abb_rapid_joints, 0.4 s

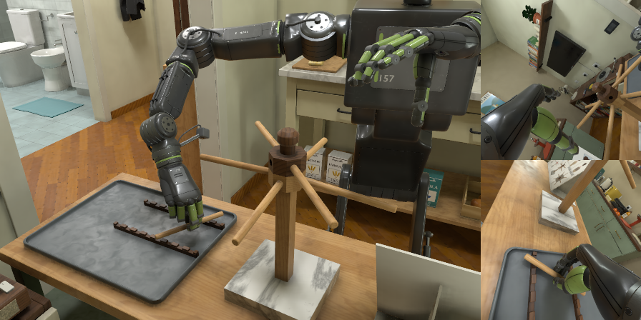R joints 53 84 -78 89 121 -43 -64, 410 -442 863, -1 -2 -100, 67 74 -2, 7, tips 15 35 125, 24 58 126, 7 58 126, -10 41 61, -21 40 55. L joints -66 146 81 111 50 -28 45, 515 -57 1224, 55 -34 -76, -30 77 -56, 96, tips 15 12 123, 21 -106 124, 4 -106 125, -13 -107 122, -28 -104 102. Torso joints 457. Base. Camera 1123 -86 1430, -84 -27 -46, -30 96 -3
T_ROB_R: MoveAbsJ [52.7,83.7,-77.6,89.2,121.4,-42.5,-63.9], vmax, fine, tool0;
T_ROB_R: g_MoveTo 7.5;
T_ROB_R: Set_thumb [15.4,35.3,125.2];
T_ROB_R: Set_index [24.0,57.8,126.1];
T_ROB_R: Set_middle [6.8,57.8,125.8];
T_ROB_R: Set_ring [-9.5,41.0,60.7];
T_ROB_R: Set_little [-21.2,40.3,54.8];
T_ROB_L: MoveAbsJ [-65.8,146.4,81.3,110.7,50.2,-28.2,44.5], vmax, fine, tool0;
T_ROB_L: g_MoveTo 96.0;
T_ROB_L: Set_thumb [15.0,12.0,123.1];
T_ROB_L: Set_index [21.1,-105.7,124.2];
T_ROB_L: Set_middle [4.0,-106.2,125.3];
T_ROB_L: Set_ring [-12.6,-106.9,121.5];
T_ROB_L: Set_little [-28.2,-104.4,102.2];
Set_torso [456.6];
Set_base [0.0,0.0,0.0];

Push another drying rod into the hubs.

T_ROB_R: MoveAbsJ [51.8,83.4,-77.8,89.7,122.1,-42.4,-66.1], vmax, fine, tool0;
T_ROB_R: g_MoveTo 0.0;
T_ROB_R: Set_thumb [15.3,42.9,123.4];
T_ROB_R: Set_index [23.3,53.8,125.1];
T_ROB_R: Set_middle [6.5,54.0,124.2];
T_ROB_R: Set_ring [-9.6,41.2,60.6];
T_ROB_R: Set_little [-20.9,40.3,54.7];
